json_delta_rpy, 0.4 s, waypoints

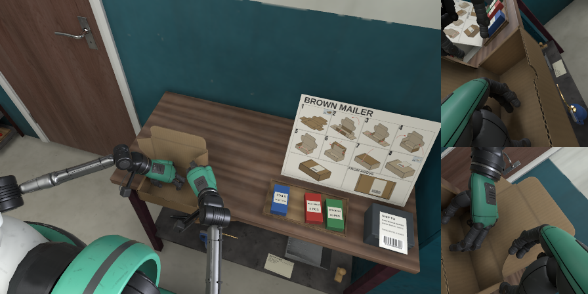R 457 -151 895, 54 12 -83, 55 70 46, 44, tips 15 18 124, 24 76 126, 7 79 126, -10 40 66, -22 39 60. L 455 -30 799, 18 2 -98, -27 96 -3, 48, tips 15 -14 124, 24 -77 125, 7 -76 126, -10 -40 66, -21 -39 59. Base. Camera -8 -388 1737, 58 21 -79, 33 -95 -1

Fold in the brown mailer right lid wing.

{"right": {"position": {"x": -40.0, "y": -4.0, "z": -3.9}, "rotation": {"roll": -7.9, "pitch": 12.4, "yaw": 11.6}, "thumb": {"thumb_x": 0.4, "thumb_y": -0.9, "thumb_z": 0.6}, "index": {"index_x": 0.2, "index_y": 0.5, "index_z": -0.1}, "middle": {"middle_x": 0.0, "middle_y": -2.1, "middle_z": 0.1}, "ring": {"ring_x": -0.1, "ring_y": 0.2, "ring_z": -0.4}, "little": {"little_x": 0.2, "little_y": 0.0, "little_z": -0.5}}, "left": {"position": {"x": -7.3, "y": 6.8, "z": 29.2}, "rotation": {"roll": -0.6, "pitch": 1.1, "yaw": -3.1}, "grip": 0.42, "thumb": {"thumb_x": 4.0, "thumb_y": -8.5, "thumb_z": 0.0}, "index": {"index_x": 1.1, "index_y": -2.8, "index_z": 0.3}, "middle": {"middle_x": 0.0, "middle_y": -0.2, "middle_z": 0.0}, "ring": {"ring_x": 0.0, "ring_y": -0.1, "ring_z": 0.0}, "little": {"little_x": 0.2, "little_y": -0.1, "little_z": 0.0}}, "base": {"forward": 0.1, "left": -0.2, "turn_left": 0.0}}
